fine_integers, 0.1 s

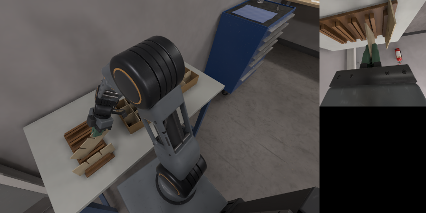R 397 164 136, -6 52 -85, -99 -11 0, 2. Base. Camera 0 122 698, 49 -36 -79, -59 -81 0
39657,16402,13564,-20241,18153,5710,240,0,0,0

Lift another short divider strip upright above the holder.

39536,17231,15509,-21658,19357,3602,7,-3,1,2
